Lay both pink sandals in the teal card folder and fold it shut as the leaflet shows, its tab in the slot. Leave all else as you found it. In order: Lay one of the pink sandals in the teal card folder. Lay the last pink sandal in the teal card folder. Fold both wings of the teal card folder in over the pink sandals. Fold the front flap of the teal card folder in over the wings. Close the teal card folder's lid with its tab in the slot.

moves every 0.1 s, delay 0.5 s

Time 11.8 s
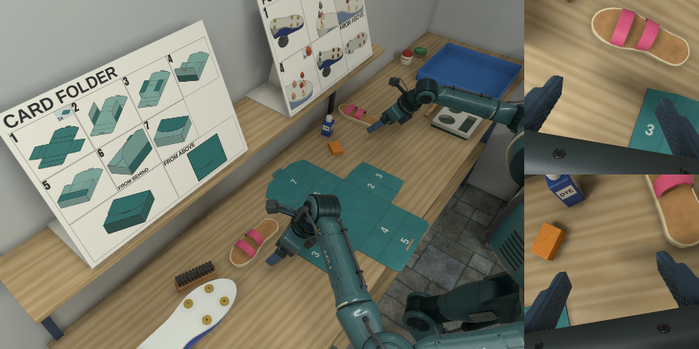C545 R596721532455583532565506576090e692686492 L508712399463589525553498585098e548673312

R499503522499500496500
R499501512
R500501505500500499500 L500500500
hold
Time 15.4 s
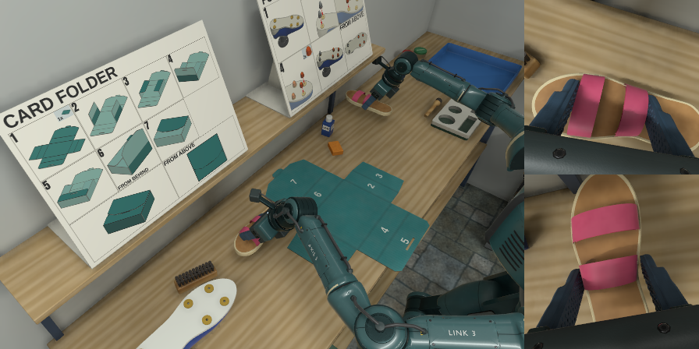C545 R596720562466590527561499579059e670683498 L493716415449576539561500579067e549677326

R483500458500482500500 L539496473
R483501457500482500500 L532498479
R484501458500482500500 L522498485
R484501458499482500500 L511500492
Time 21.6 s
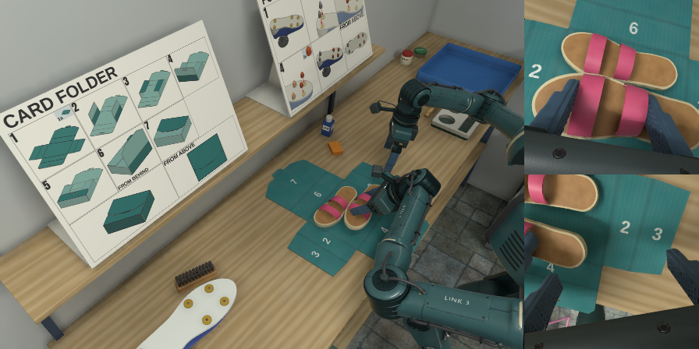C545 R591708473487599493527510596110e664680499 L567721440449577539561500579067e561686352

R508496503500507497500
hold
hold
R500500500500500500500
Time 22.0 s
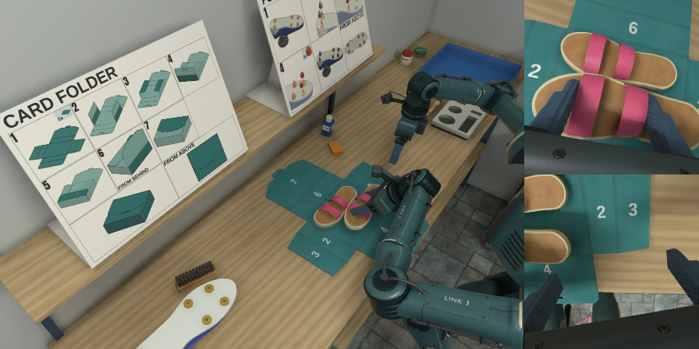C545 R599703476493600496552507585110e670674501 L567722440449577539561500579067e561686352

hold
L500502500
L501511498500498500500
L502522497500496500500
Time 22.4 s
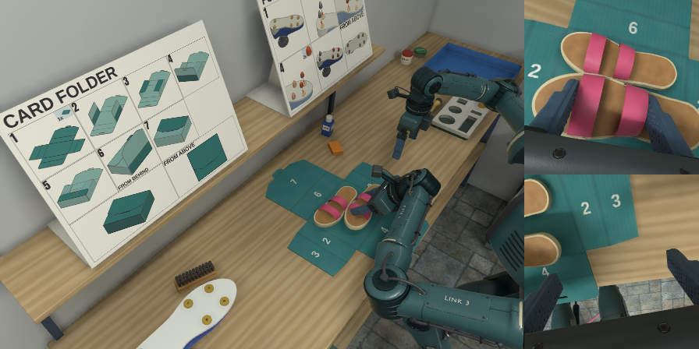C545 R602701478497600496561505579110e671672501 L567721440449577539561500579067e560686352

L502525498500496500500
L501522499
L501520499500499500500
L500517499500499500522
L500509500
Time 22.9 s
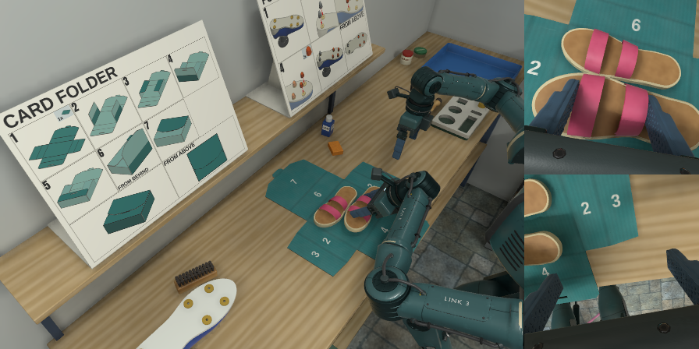C545 R602701478497600496561505579110e672672501 L567725440448577538559500580067e561687352

L501503500
hold
hold
hold
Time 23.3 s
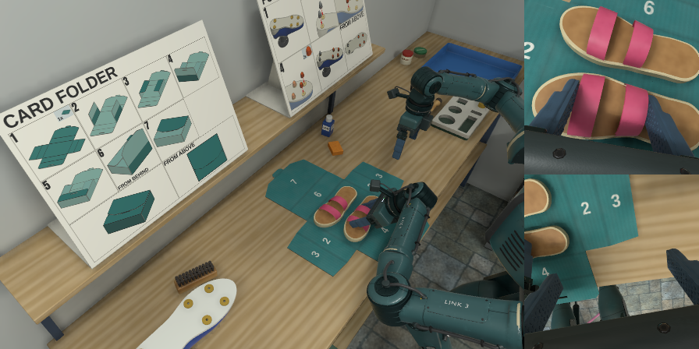C545 R602701478497600496561505579110e672672501 L567734439447577536557500582067e563693351

hold
hold
R495513504 L504485497e495491501
R488528508 L506471494
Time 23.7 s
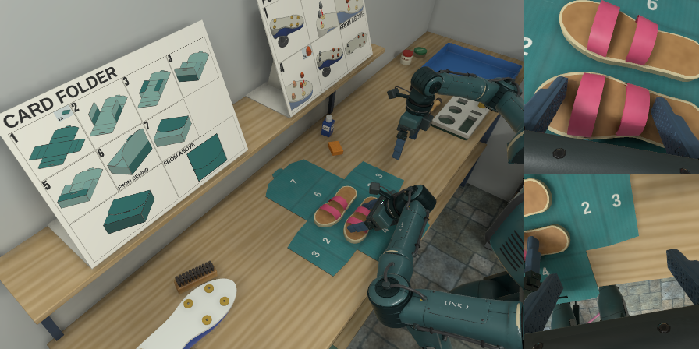C545 R602701478497600496561505579110e672672501 L567736439447577536556500583089e564694351

R483540511 L499468489497501496500
R481545513 L490473483495501492500
R481545513 L481483479493501488500
R482542512 L475494476491502486500
R486532509500500501500 L472501475490502485500
R491521506 L471505475490502484500
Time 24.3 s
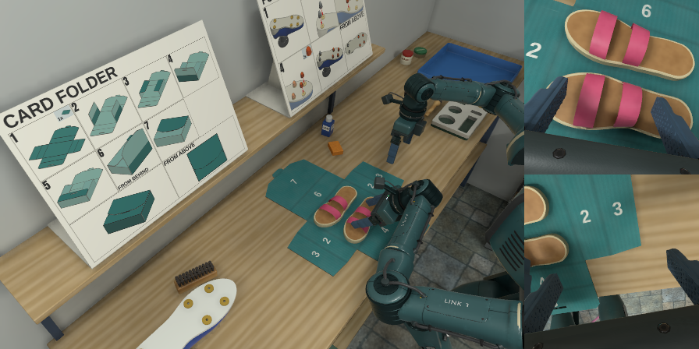C545 R599710480497600496561505579110e671674500 L569728437448577536557500582089e562691351

R496510503 L472509475490502484500e492495481
R499503501 L472513475491502485500e494496484
L472516476491502485500
L475517477491502486500
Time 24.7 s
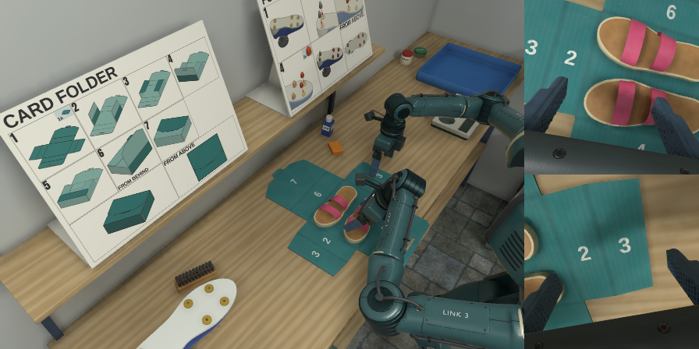C545 R592727485498600496561505579110e667682499 L562722429462588529559499581089e557687343

L480514481492501489500
L485510486495501492500
R500500500 L492505493497501496500
L498502498499500499500
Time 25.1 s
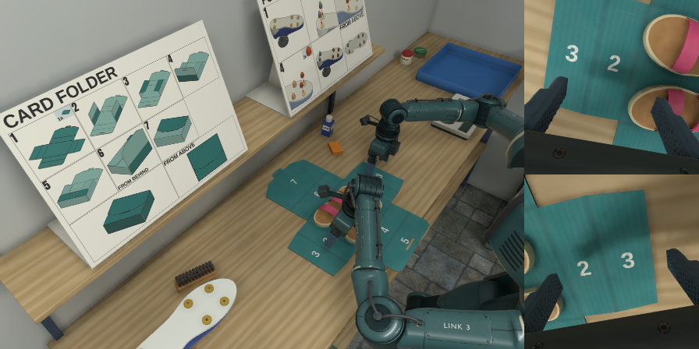C545 R590733487497600496561505579110e666685498 L549726418485597516561497579089e553685335

hold
L500500500
R500501500 L500501500
R499505502 L499506500
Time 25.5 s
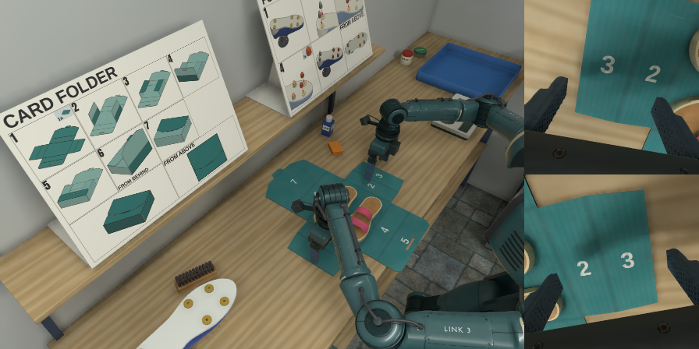C545 R590733487497600496561505579110e666685498 L539732409503600505562494578089e553685333

R499511503 L499511501
R499515502 L500515502
R499516500 L501516502
R498514498 L501514501
R499511498 L501511501
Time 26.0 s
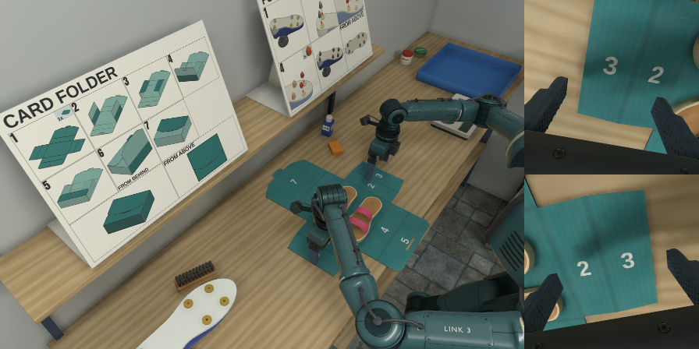C545 R590733487497600496561505579110e666685498 L539732409503600505562494578089e553686333

R499507500 L501508501
R500505500 L500505500
L500506500
hold
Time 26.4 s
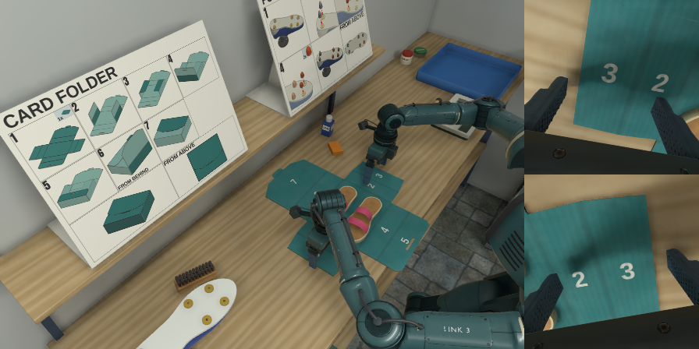C545 R589738488497600496561505579110e666687497 L539738410503600505562494578089e554688334

hold
R499503496 L503503503
R498501493 L505501506
R497501490 L506500507
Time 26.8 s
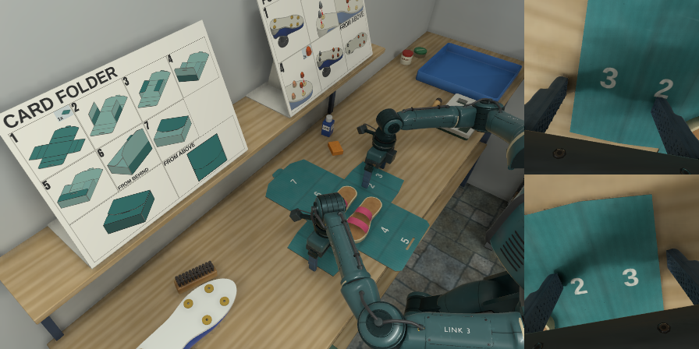C545 R589741487497600497561504579110e665688497 L540741410503600504562495578089e555689334

R496500492 L506500507
hold
L503499503
R497496496 L503496503
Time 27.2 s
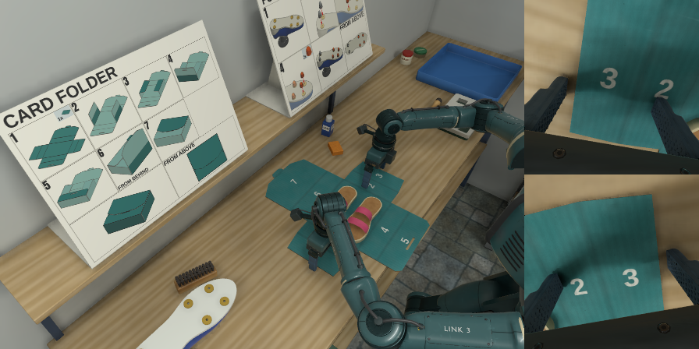C545 R589741487497600498561504579110e665688497 L540741410502600504562496579089e555689335

R497492496 L503492504
R496488495 L504488505
R495487493 L505486507
R493486490 L508485510
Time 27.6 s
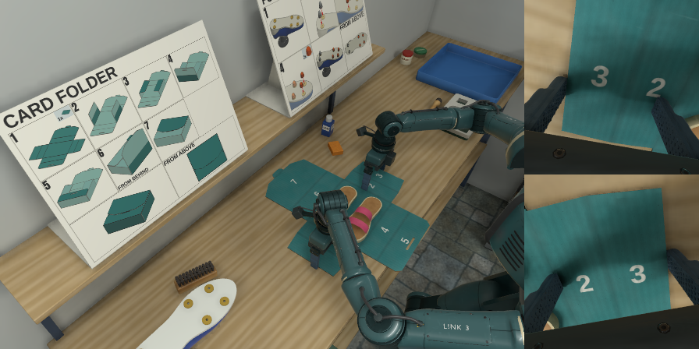C545 R589742485498600498561503579110e664689496 L541741412502600503561496579090e555689336

R491487488 L510486512
R492492489 L509491511
L508497509503501498508
hold
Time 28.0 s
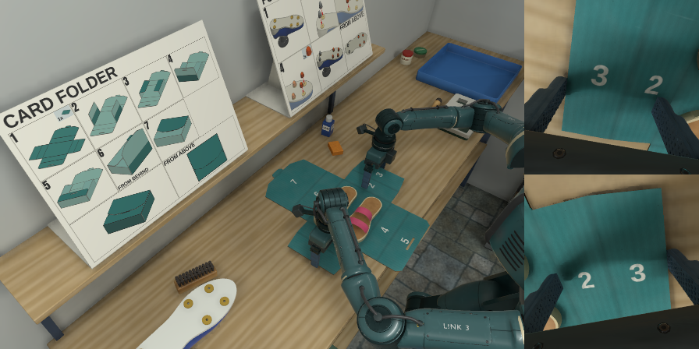C545 R588739485498600498562503579110e664688497 L541738412502600503561496579091e555688336

L505501505502501498500
hold
hold
R500503499 L501503501
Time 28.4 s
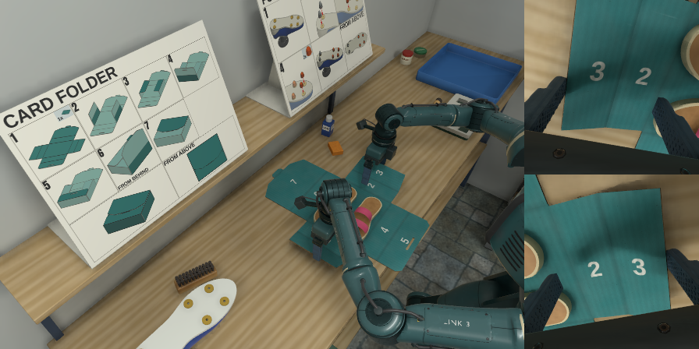C545 R587733483498600499562502579110e661688497 L542733413501600502561497579091e555686338

R503505503 L498505496
R506510507 L495510493e498502489
R506513508 L494513492501500499514
R505514506 L495514494500500500500
